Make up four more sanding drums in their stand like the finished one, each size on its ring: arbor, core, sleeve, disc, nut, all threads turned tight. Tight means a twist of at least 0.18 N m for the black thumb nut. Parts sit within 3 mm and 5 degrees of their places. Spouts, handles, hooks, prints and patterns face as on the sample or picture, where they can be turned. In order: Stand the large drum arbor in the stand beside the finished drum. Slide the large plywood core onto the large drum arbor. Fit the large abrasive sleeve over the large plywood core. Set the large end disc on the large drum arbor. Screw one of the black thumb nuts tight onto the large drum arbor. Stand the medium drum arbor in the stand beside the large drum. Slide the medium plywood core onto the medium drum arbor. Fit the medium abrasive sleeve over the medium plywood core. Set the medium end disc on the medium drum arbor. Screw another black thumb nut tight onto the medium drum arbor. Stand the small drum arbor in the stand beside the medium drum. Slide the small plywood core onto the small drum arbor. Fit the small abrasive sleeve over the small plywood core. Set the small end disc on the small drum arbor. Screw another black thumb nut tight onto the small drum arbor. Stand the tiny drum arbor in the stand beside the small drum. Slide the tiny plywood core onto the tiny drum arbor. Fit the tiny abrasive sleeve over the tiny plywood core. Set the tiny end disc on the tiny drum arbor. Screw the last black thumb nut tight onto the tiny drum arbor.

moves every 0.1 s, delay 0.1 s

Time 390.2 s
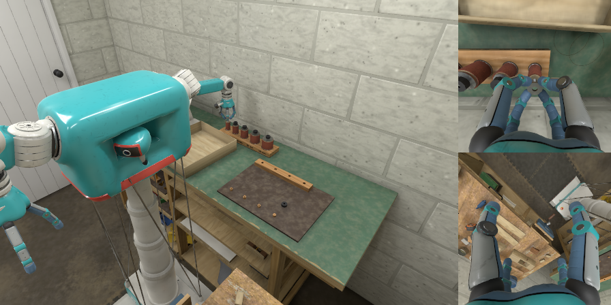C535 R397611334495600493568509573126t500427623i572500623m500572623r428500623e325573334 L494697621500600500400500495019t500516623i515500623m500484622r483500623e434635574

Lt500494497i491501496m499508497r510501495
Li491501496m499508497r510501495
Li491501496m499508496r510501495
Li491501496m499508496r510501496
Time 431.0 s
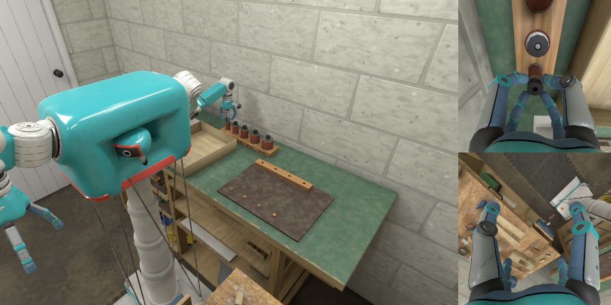C535 R397611334495600493568509573126t500427623i572500623m500572623r428500623e325573334 L495699621500600500511500401031t500522623i522500623m500478623r478500623e446655563

L499500498499445500500
L499499499500445499500
L499499499500449500500
L500500498500469500500
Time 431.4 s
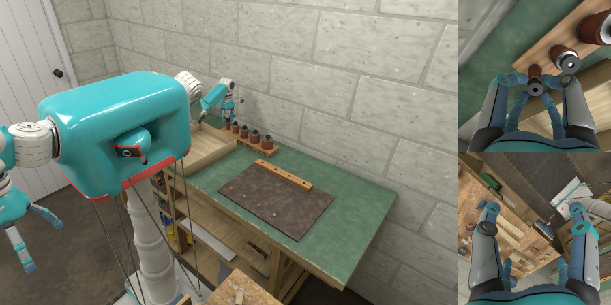C535 R397611334495600493568509573126t500427623i572500623m500572623r428500623e325573334 L495699621500600500586500450031t500522623i522500623m500478623r478500623e453659559

L500500498500490500500
hold
hold
hold
